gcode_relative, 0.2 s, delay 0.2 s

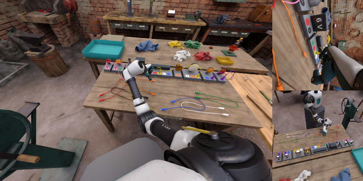R 545 -367 911, -28 -62 -73, 91 -41 0, 27, tips 16 17 107, 16 76 107, 6 43 74, -10 40 66, -22 39 59. Base. Camera 100 -34 1391, 57 -27 -78, -39 -92 3

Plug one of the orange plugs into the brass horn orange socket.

G91 G1 X19.6 Y-10.6 Z-16.9 A0.0 B0.1 C-1.6 S27.3
